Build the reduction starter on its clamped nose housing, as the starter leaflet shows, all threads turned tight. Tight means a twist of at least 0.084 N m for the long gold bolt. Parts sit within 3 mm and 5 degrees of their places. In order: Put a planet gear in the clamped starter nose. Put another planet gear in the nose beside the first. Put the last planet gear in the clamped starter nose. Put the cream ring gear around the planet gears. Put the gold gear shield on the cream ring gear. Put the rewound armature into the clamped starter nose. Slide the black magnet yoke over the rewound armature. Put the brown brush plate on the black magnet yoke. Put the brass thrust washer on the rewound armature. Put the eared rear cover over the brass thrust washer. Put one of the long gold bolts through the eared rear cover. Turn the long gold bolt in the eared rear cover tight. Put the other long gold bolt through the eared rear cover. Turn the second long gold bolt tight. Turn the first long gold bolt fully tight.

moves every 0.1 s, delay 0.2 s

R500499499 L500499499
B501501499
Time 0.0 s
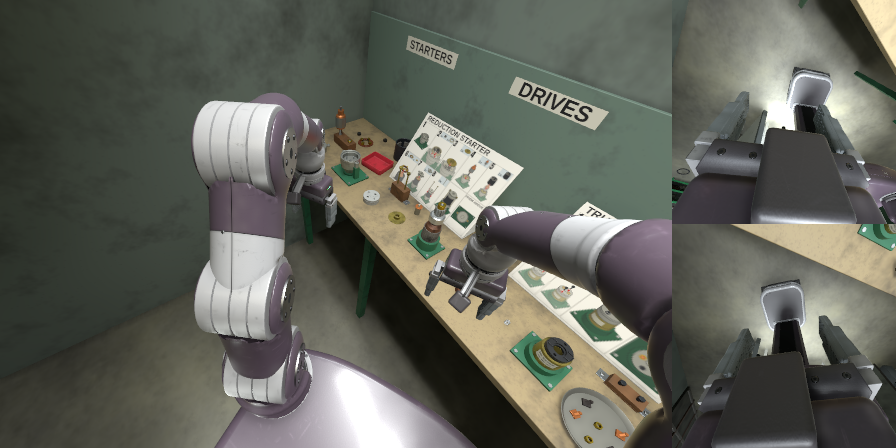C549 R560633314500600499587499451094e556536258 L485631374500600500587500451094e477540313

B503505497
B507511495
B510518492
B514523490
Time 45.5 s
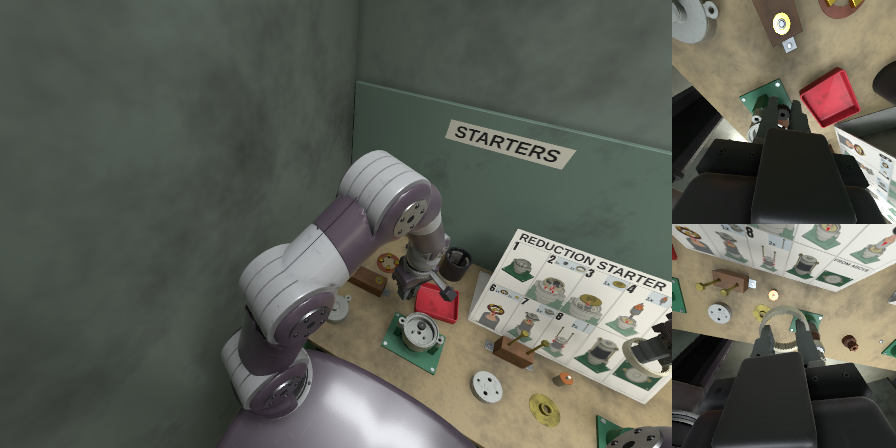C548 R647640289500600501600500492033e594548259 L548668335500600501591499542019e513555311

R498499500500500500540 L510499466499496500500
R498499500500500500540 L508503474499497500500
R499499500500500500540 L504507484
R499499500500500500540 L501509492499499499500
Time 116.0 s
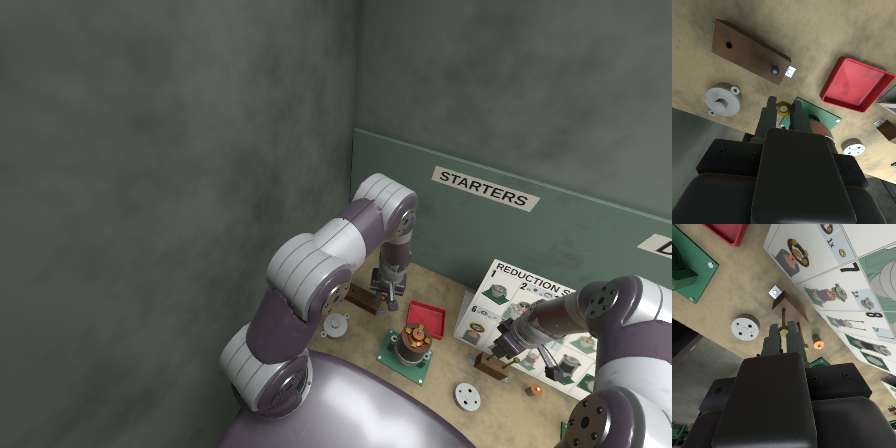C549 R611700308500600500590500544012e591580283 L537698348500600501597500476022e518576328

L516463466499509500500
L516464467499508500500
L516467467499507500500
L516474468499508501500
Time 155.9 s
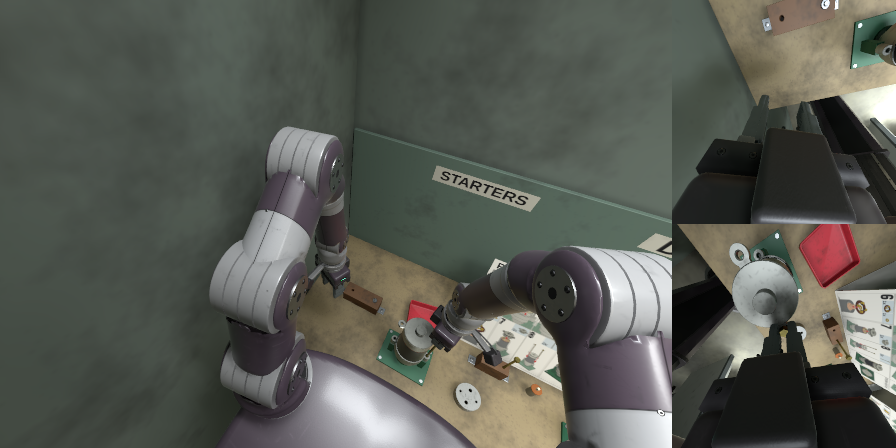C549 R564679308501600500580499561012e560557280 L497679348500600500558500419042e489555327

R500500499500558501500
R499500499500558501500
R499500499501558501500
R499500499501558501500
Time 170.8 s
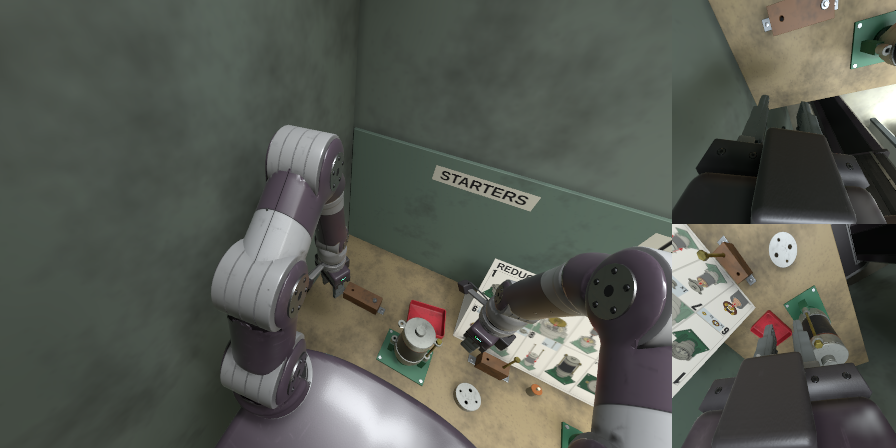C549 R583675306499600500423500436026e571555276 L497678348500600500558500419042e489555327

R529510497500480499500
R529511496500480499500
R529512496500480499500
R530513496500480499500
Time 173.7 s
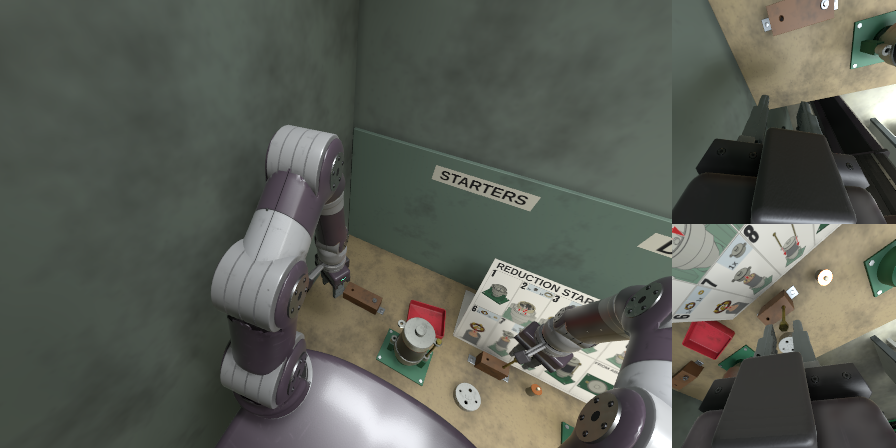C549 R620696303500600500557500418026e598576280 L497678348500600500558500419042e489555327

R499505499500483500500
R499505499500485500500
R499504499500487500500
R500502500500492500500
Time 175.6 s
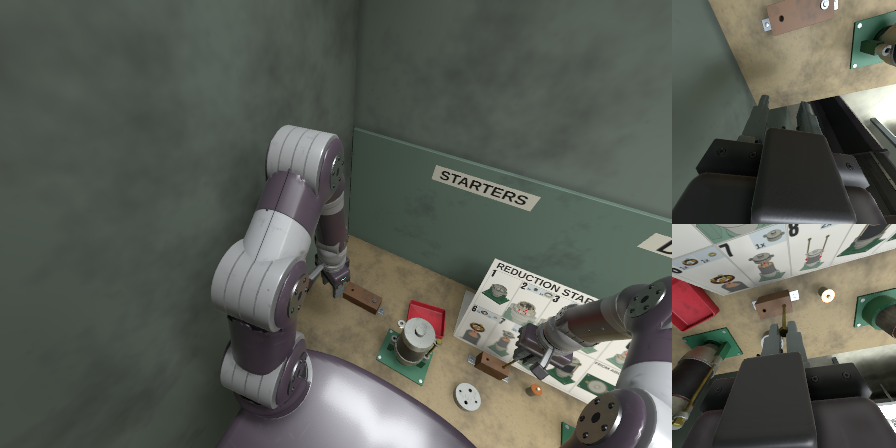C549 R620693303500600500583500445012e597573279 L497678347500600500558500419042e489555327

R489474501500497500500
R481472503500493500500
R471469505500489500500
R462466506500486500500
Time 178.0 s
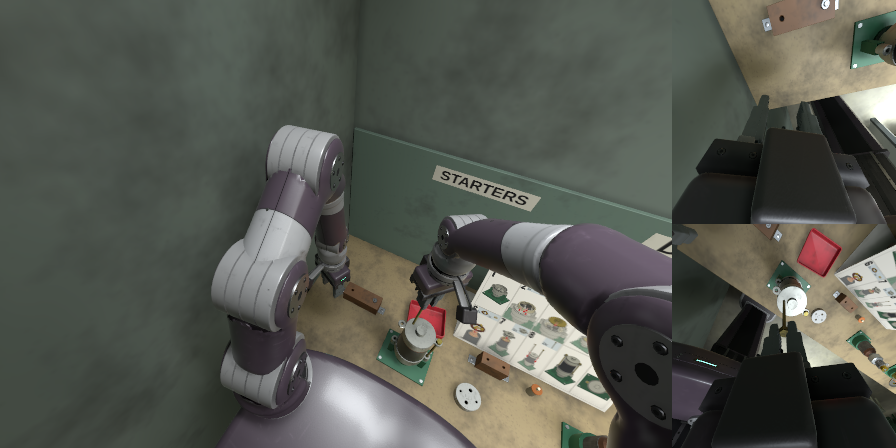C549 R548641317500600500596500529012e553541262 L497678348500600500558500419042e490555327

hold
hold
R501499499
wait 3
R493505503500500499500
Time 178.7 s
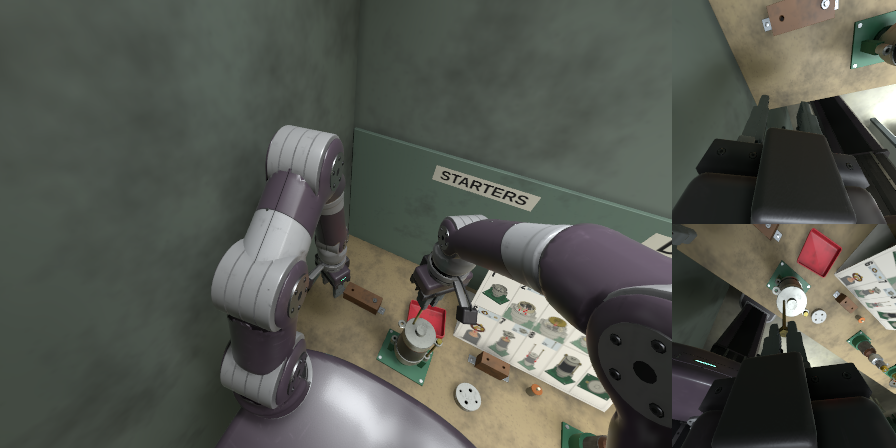C549 R548641317500600500596500529012e553541262 L497678348500600500558500419042e490555327

R487510507
R486513508
R490512506
R495512502
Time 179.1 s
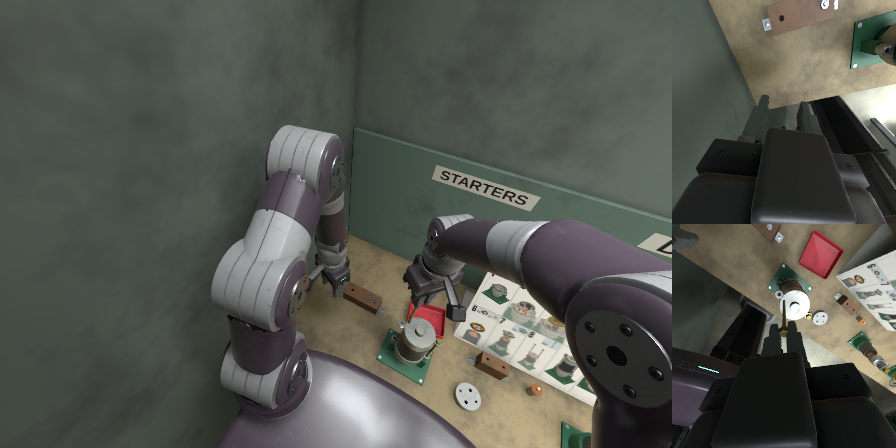C548 R545644320501600500596499529012e551542265 L497678348500600500558500419042e489555327

R498511499
R500506498
hold
hold
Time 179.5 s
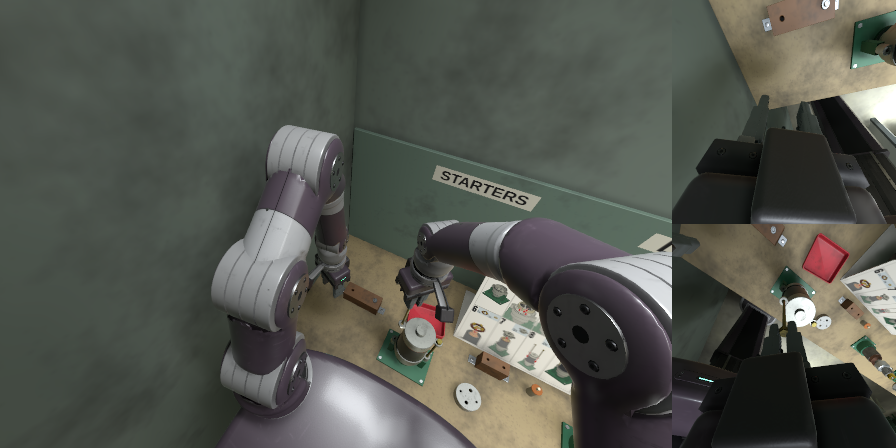C549 R543649321501600500596500529012e550545269 L497678348500600500558500419042e490555327

hold
R500508498
R500517498
R500522498
R500521499500500500500
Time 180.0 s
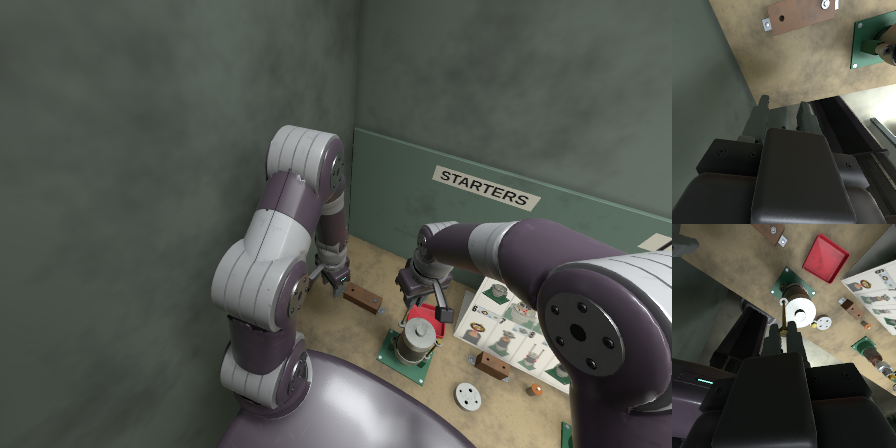C549 R543650321500600500596500529012e550545270 L497678348500600500558500419042e490555327

R500521499
R500520499
R500521498
R500521498
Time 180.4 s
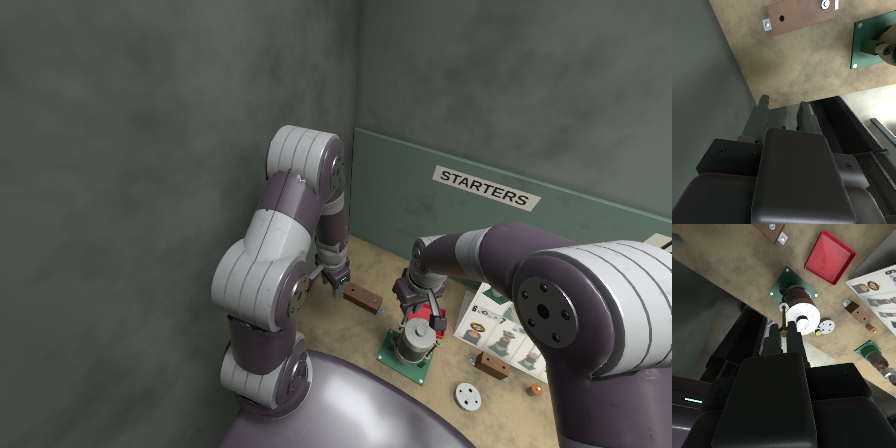C549 R543659321501600499596500529012e549549275 L497678348500600500558500419042e490555327

R501521499
R501520499
R500519499
R500517498
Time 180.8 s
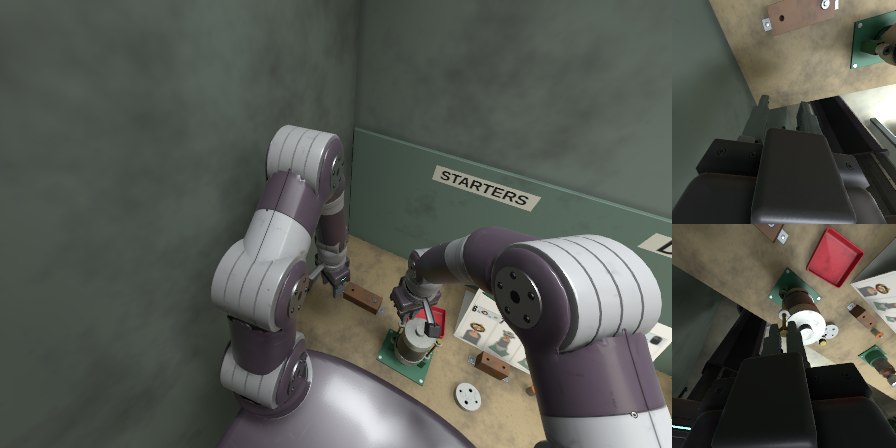C549 R543668321501600499596500529012e549554281 L497678348500600500558500419042e490555327

R500513498
R500509499
R500507499
R500506498
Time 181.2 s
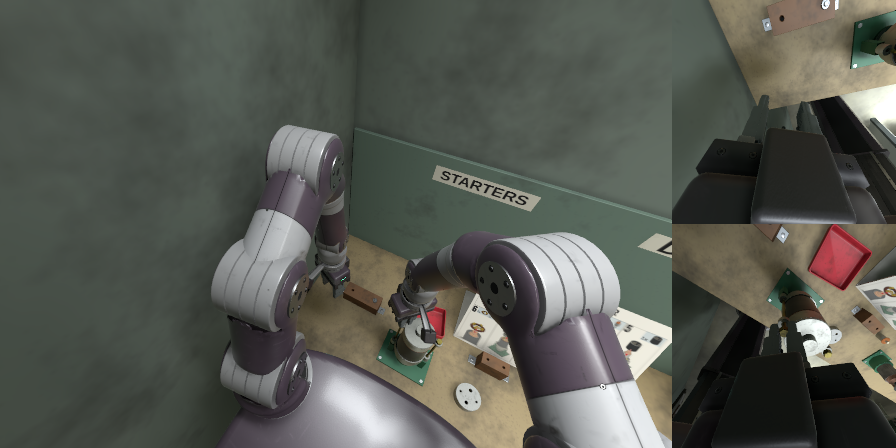C549 R543676320501600499596500529012e548559285 L497678348500600500558500419042e490555327

R501504498
hold
hold
R500502498500520500500
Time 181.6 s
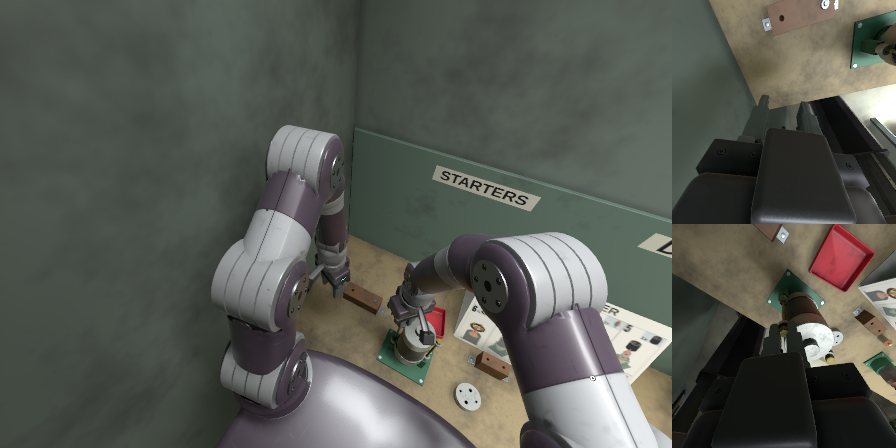C548 R543678321500600500596500529012e548560286 L497678348500600500558500419042e490555327

R501502498500541500500
R501502498500551500500
R501502498500552501500
R501502498500552501500
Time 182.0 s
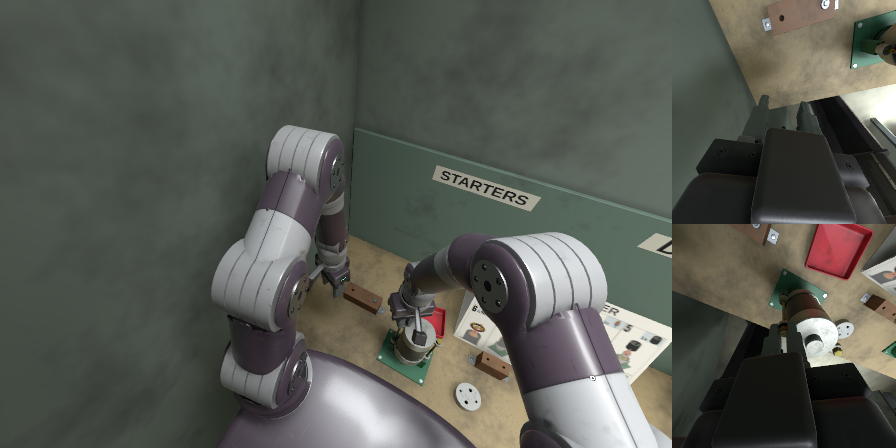C548 R543678321501600500600499503012e548560286 L497678348500600500558500419042e490555327

R501502498500552500500
R501502498500552500500
R501502498500552500500
R501502498500552501500
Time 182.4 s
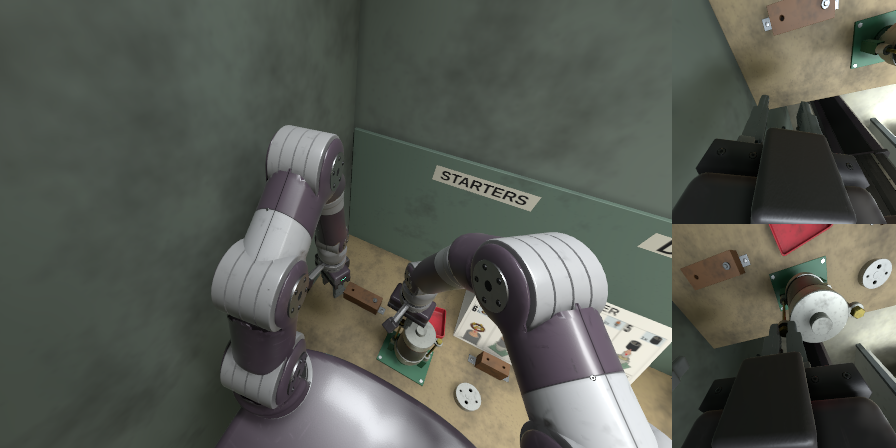C548 R543678321501600500576499435012e548560286 L497678348500600500558500419042e490555327

R501502498500552501500
R501502498500552500500
R501502498500552500500
R501502498500553500500
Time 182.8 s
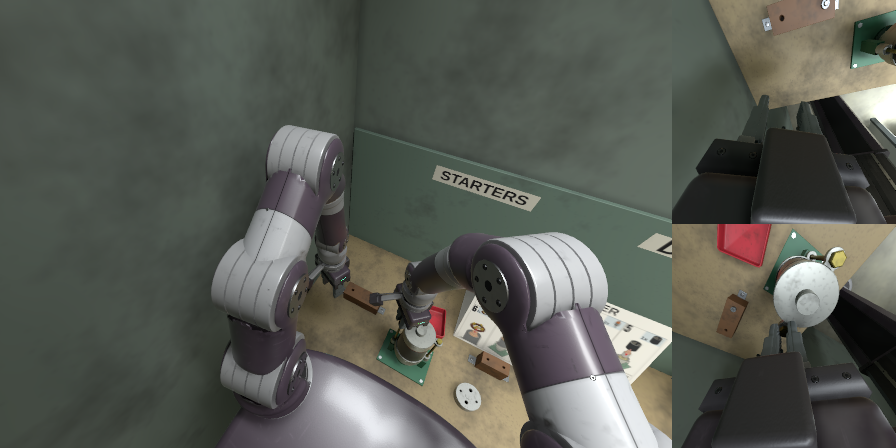C548 R543678321500600500513500401012e548560286 L497678348500600500558500419042e490555327

R501502498500553500500
R501502498500552500500
R501501498500548500500
R501499498500532500500
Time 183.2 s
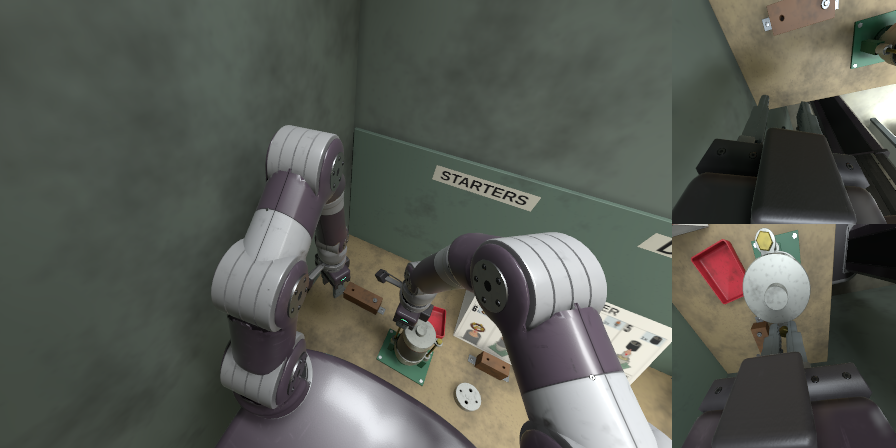C549 R543678321500600500442500418012e548560286 L497678348500600500558500419042e490555327

R501497498
hold
hold
hold
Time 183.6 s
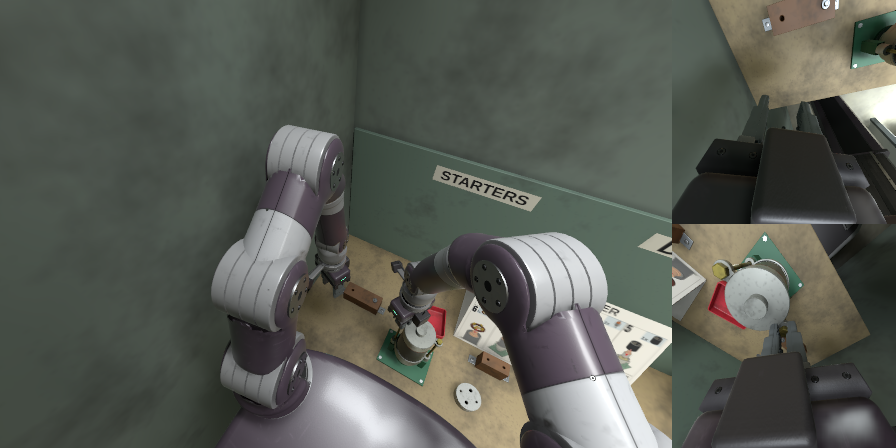C549 R543678320501600499412500453012e548560286 L497678348500600500558500419042e490555327

R501497498500500500510
R501498498500496500500
R501498498500477500500
R500500498500456500500
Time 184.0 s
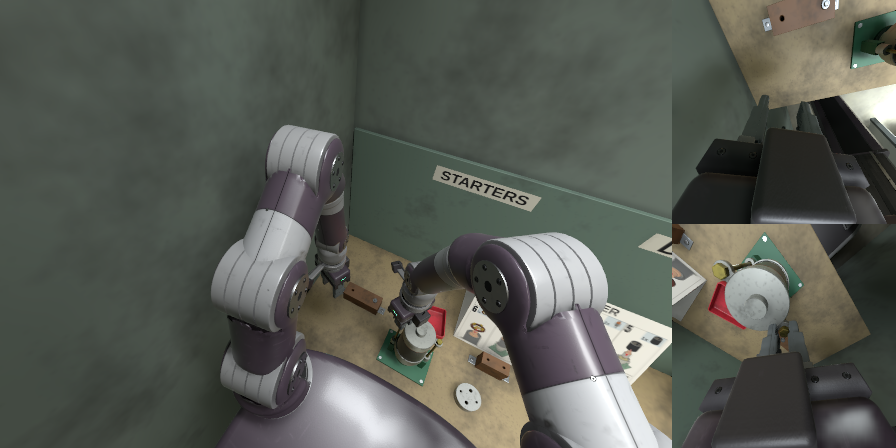C549 R543678320501600499412500452022e548560286 L497678347500600500558500419042e490555327

R500500499500444500500
R500499499500442500500
R500499499500442500500
R500499498500442500500
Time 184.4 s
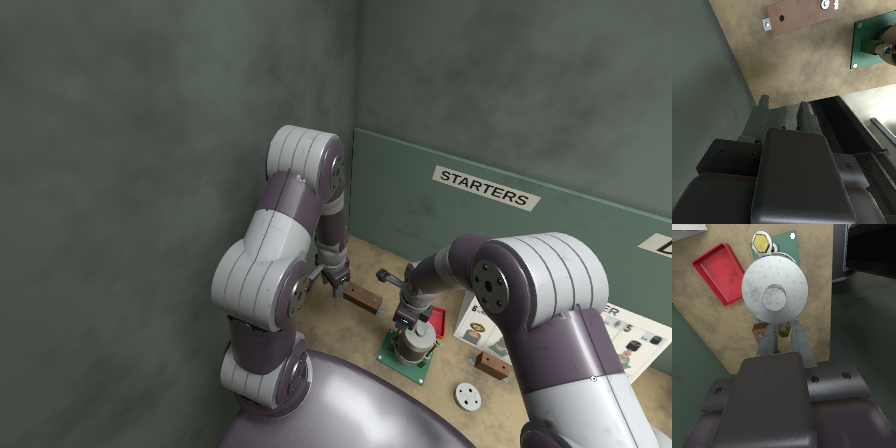C549 R543678321500600500457500410022e548560286 L497678348500600500558500419042e490555327

R500500498500441500500
R500499499500441500500
R500499499500442499500
R500499499500442499500
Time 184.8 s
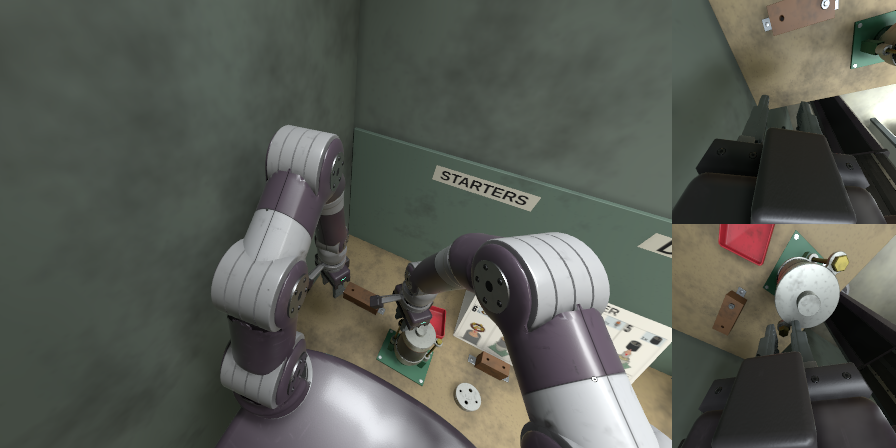C549 R543678320500600500538500407022e548560286 L497678348500600500558500419042e490555327

R500500498500441500500
R501500498500441500500
R501499499500442500500
R500499499500442499500
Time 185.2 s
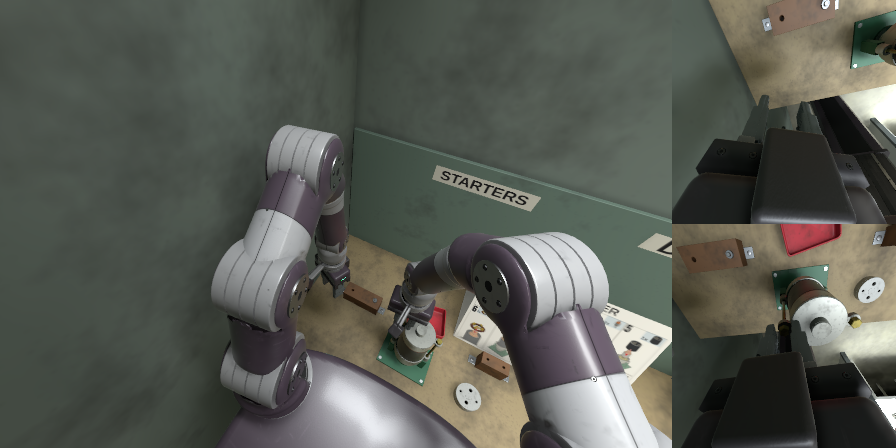C549 R543678320500600500594500466022e548560286 L497678348500600500558500419042e490555327

R500499499500442499500
R500500498500441500500
R500499499500441500500
R500499499500442499500
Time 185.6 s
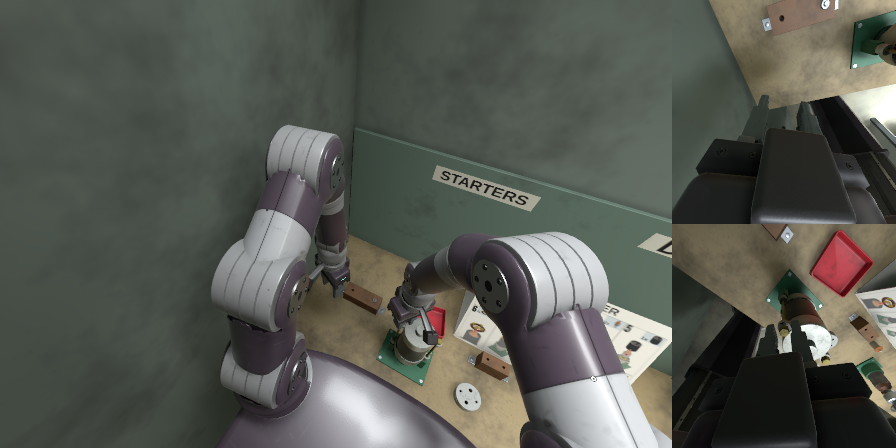C549 R543678321501600500588500547022e548560286 L497678348500600500558500419042e490555327

R500499499500442499500
R500499499500445500500
R500499499500465500500
R500499499500486500500
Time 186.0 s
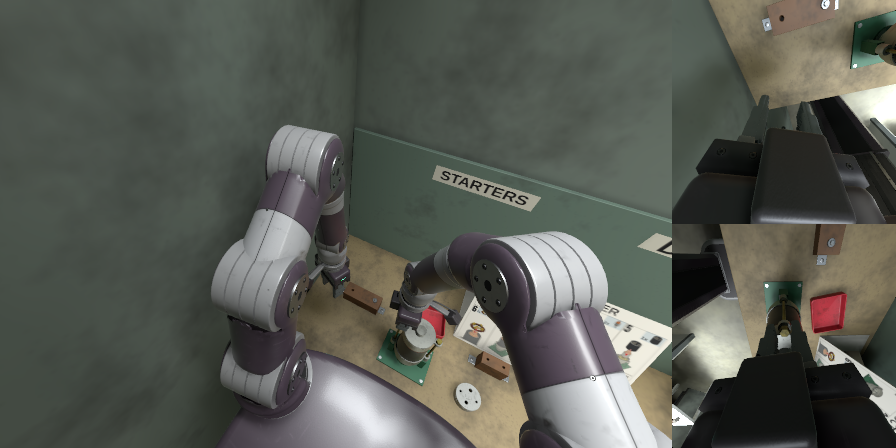C549 R543678321501600500524500597022e548560286 L497678348500600500558500419042e490555327

hold
R501500499500500500478
hold
R500499498
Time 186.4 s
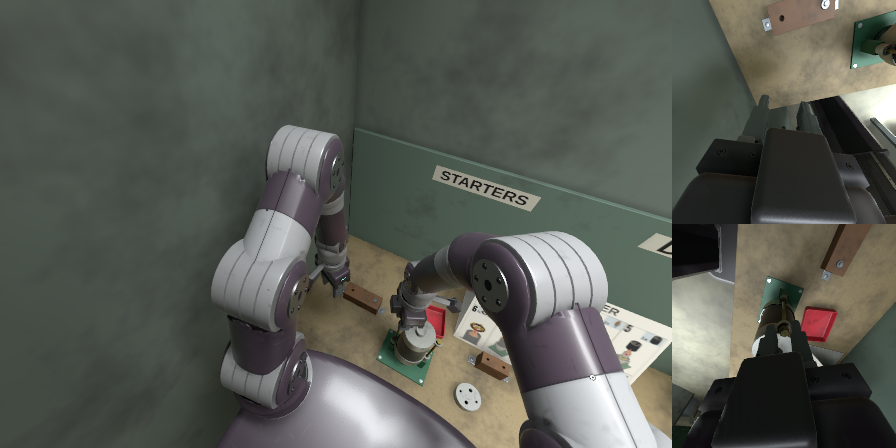C549 R543678321500600499503501600022e548560286 L497678348500600500558500419042e490555327

hold
R500499498500504500500
R500499498500524500500
R500499498500545500500
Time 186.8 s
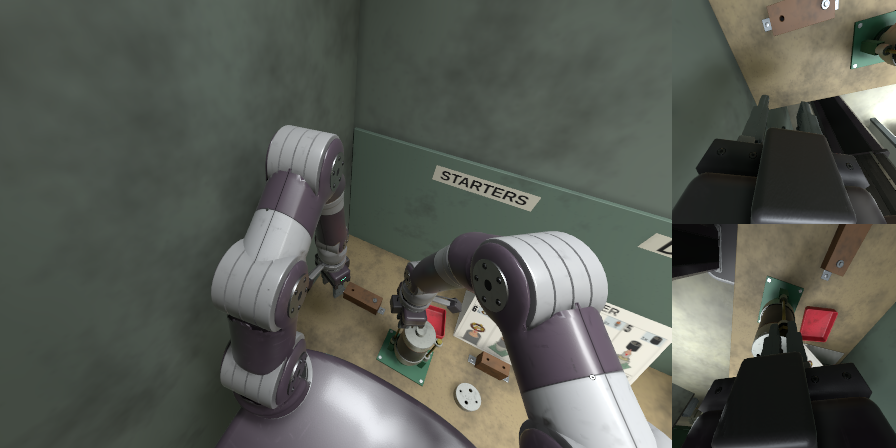C549 R543678320500600499503501600012e548560286 L497678348500600500558500419042e490555327

R500499498500556500500
R500499498501558500500
R500499498501558500500
R500499498500558500500
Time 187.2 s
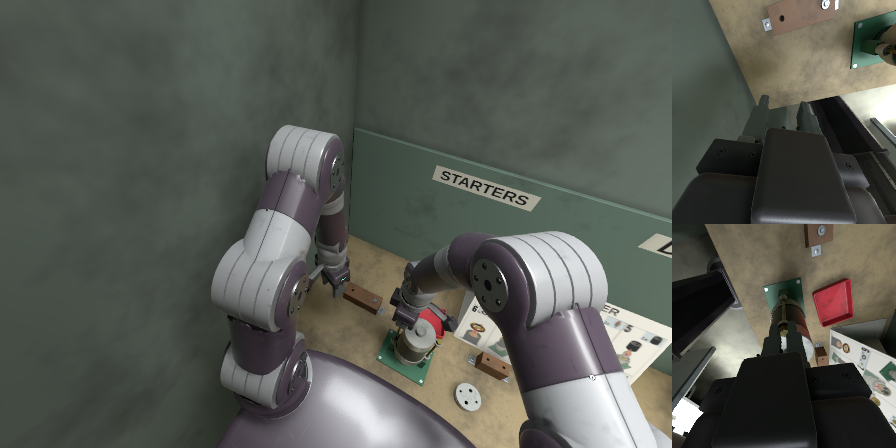C549 R543678320501600499562500579012e548560286 L497678347500600500558500419042e489555327

R500499498500558501500
R500499498500559501500
R500499498500559501500
R500499498500558501500
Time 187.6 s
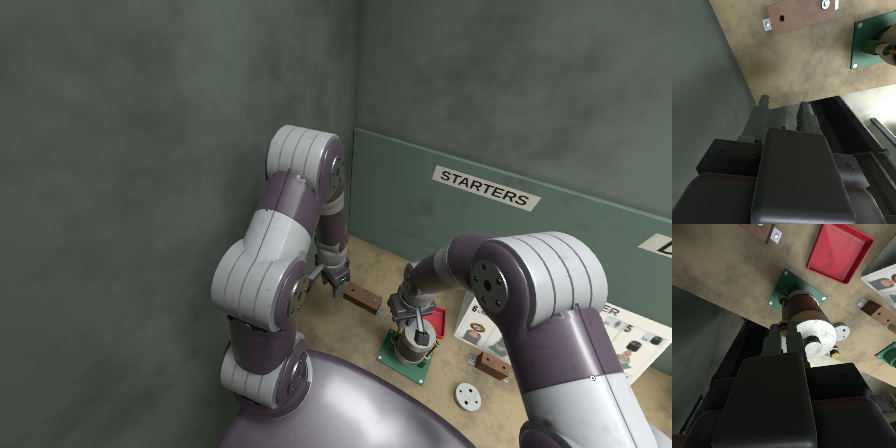C549 R543678320501600500600499508012e548560286 L497678347500600500558500419042e489555327

R500499498500558500500
R500499498500559500500
R500499498501559501500
R500499498501558501500
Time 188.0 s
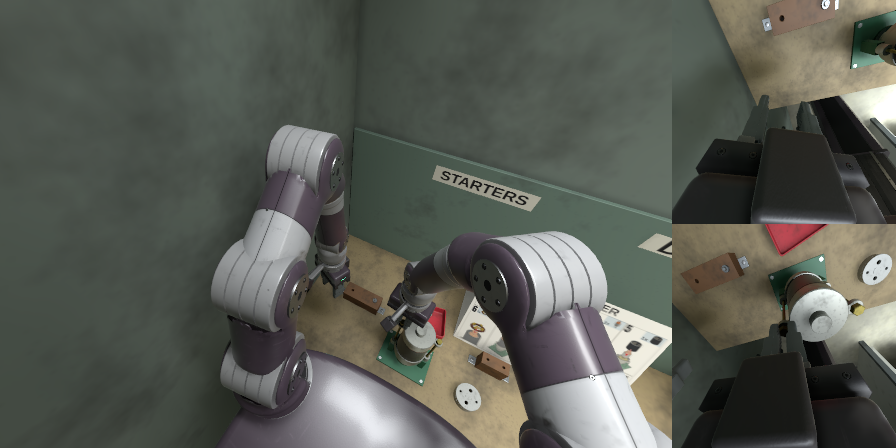C549 R543678320501600499572499431012e548560286 L497678347500600500558500419042e489555327

R500499498500558500500
R500499498500558500500
R500499498500559500500
R500499498500559501500
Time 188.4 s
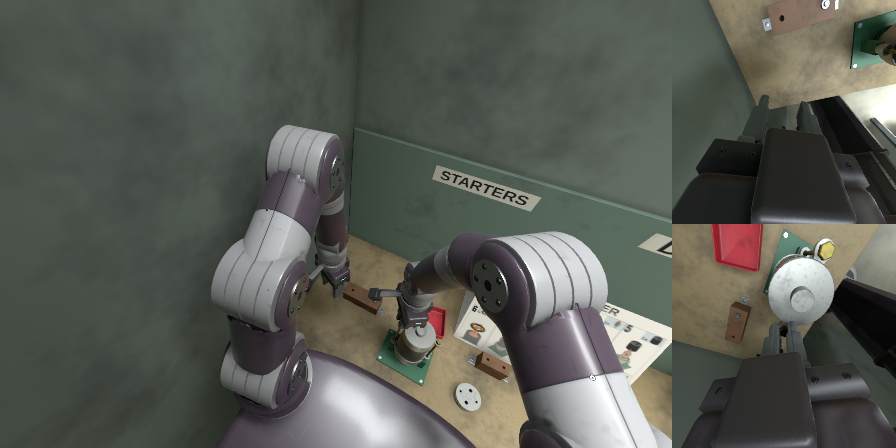C549 R543678320501600499497499400012e548560286 L497678347500600500558500419042e489555327

R500499498501558501500
R500499498501554500500
R500499499500535500500
R500499499500514500500
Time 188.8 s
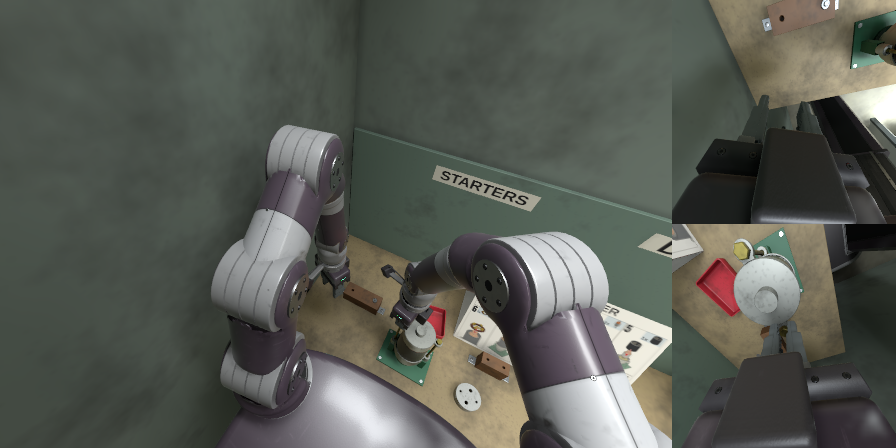C549 R543678320500600500424500435012e548560286 L497678347500600500558500419042e489555327

R500499499500503500500
hold
R500499498500500500510
hold
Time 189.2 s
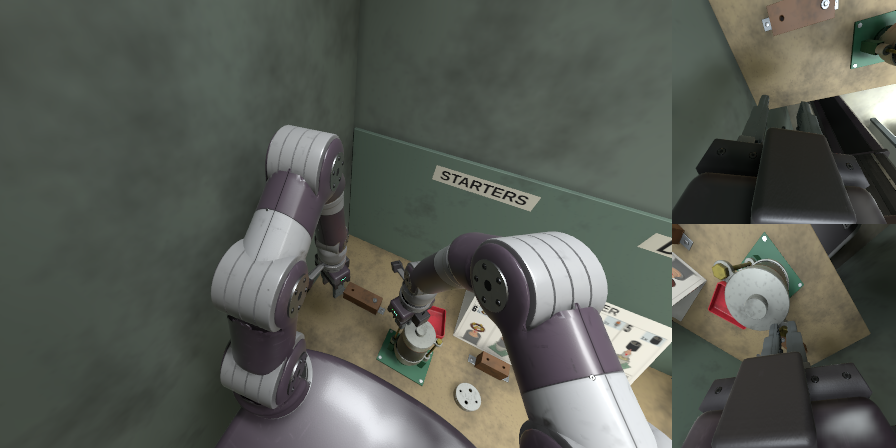C549 R543678321500600500412500453012e548560286 L497678348500600500558500419042e489555327

hold
hold
R500500499500496500500
R500500499500477500500
R500499499500455500500
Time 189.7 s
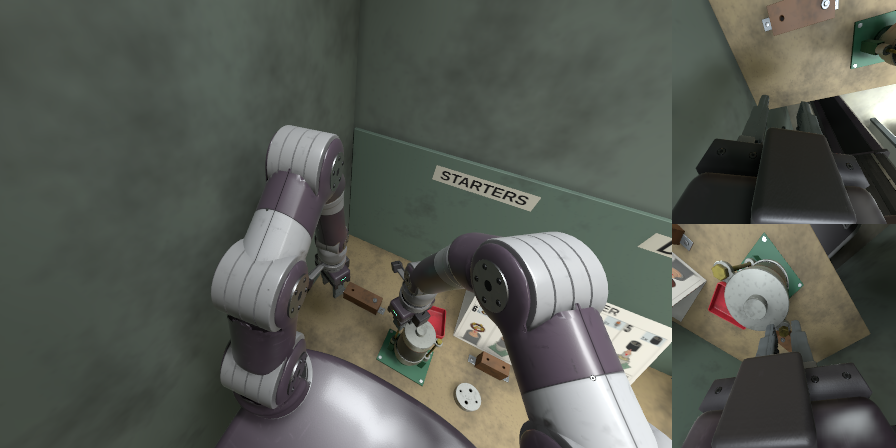C549 R543678320500600499412500453022e548560286 L497678348500600500558500419042e490555327

R501499499500444500500
R501499499500442500500
R500499499500441500500
R500499499500441500500
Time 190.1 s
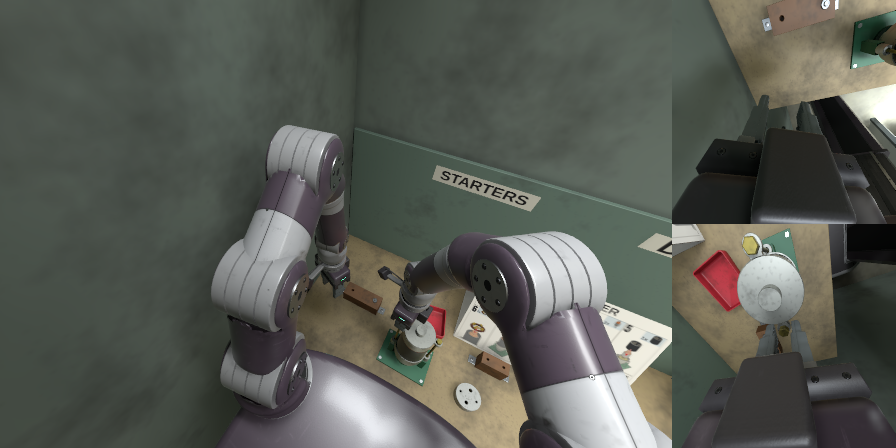C549 R543678321500600499447500415022e548560286 L497678348500600500558500419042e490555327

R500499498500442500500
R500499498500442500500
R500499499500441500500
R500500499500441500500
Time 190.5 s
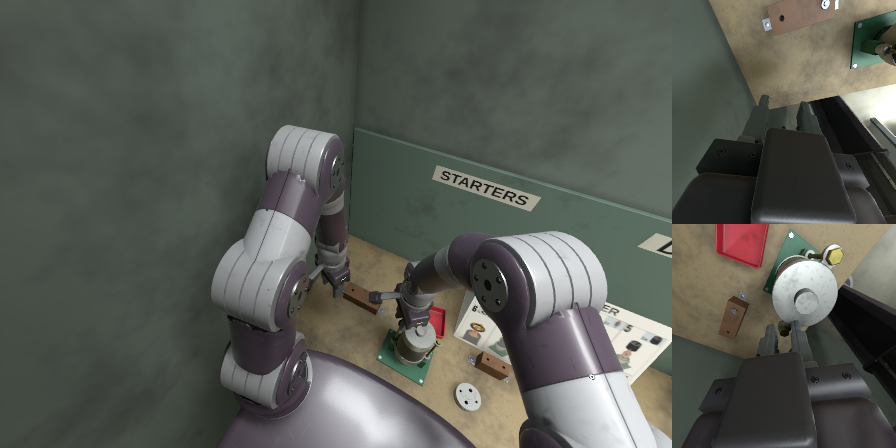C549 R543678321500600499528499404022e548560286 L497678348500600500558500419042e490555327

R501500499500442499500
R501499498500442499500
R500499498500441500500
R500499499500441500500
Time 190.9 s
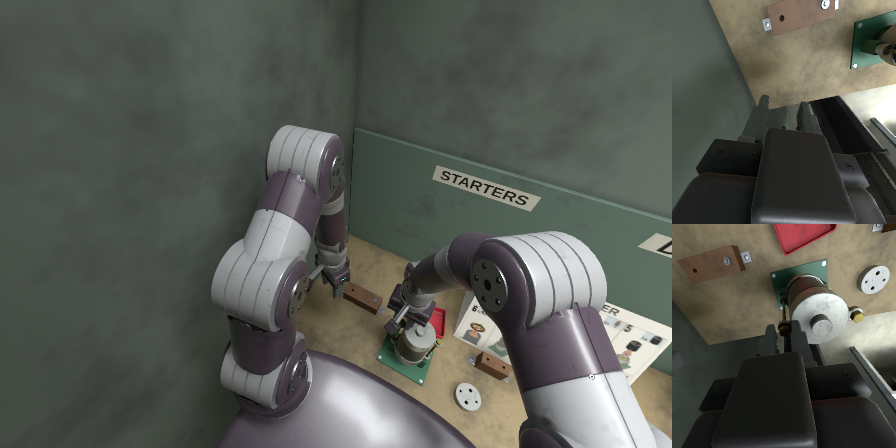C549 R543678321500600499590499456022e548560286 L497678348500600500558500419042e490555327

R500499499500442500500
R500499499500442500500
R500499499500442500500
R500499499500442499500
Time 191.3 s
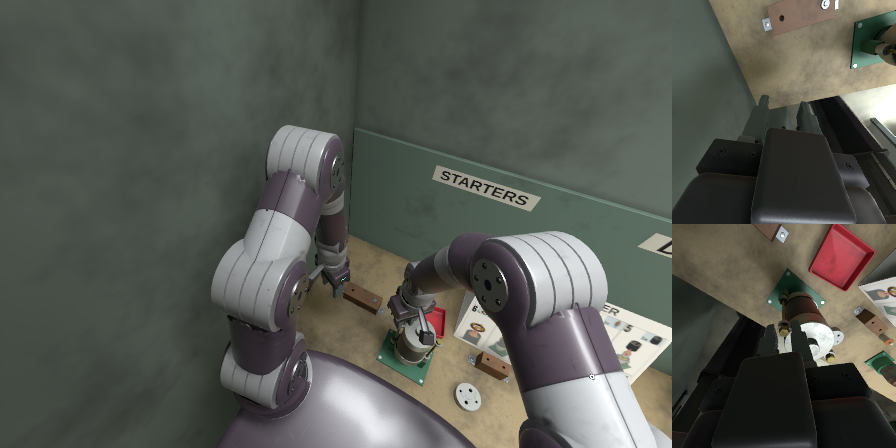C549 R543678321500600500592500538022e548560286 L497678348500600500558500419042e490555327

R501499499500441499500
R500500498500445500500
R500500498500465500500
R500499498500486500500
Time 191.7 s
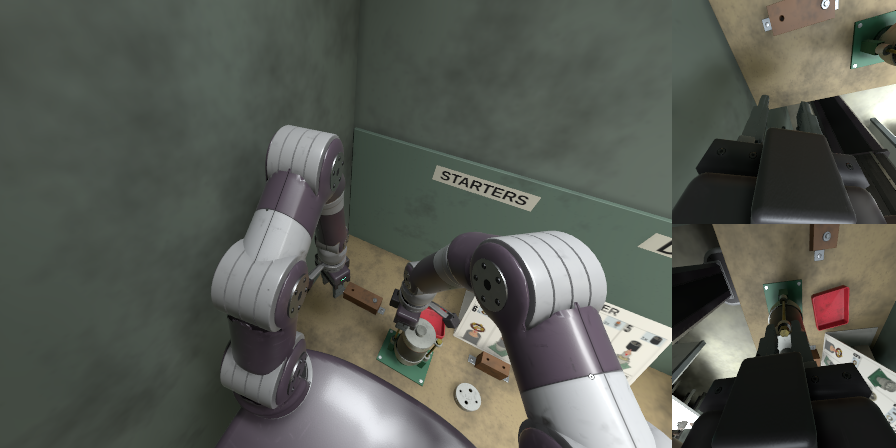C549 R543678321501600499534500594022e548560286 L497678348500600500558500419042e490555327

R501499499
R501499499501500500478
hold
hold
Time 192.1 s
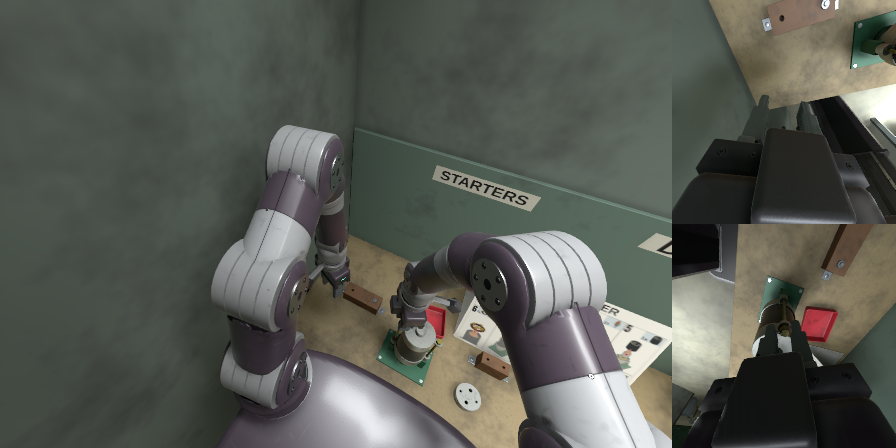C549 R543678320500600499502501600022e548560286 L497678348500600500558500419042e490555327

hold
R500499498500504500500
R500499498500524500500
R500499498500545500500
